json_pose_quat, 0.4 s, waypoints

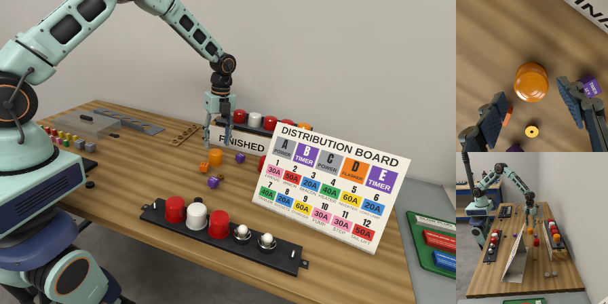R 526 -277 95, -1 1 -100, 75 -66 -1, 70. Base. Camera -302 -611 558, 82 29 -49, 37 -93 8
{"arm": {"position": [0.526, -0.277, 0.095], "rotation": [0.005, -0.911, -0.413, 0.002], "gripper": 0.070}, "base": [0.000, 0.000, 0.000]}

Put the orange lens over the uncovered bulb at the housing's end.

{"arm": {"position": [0.524, -0.277, 0.049]}}
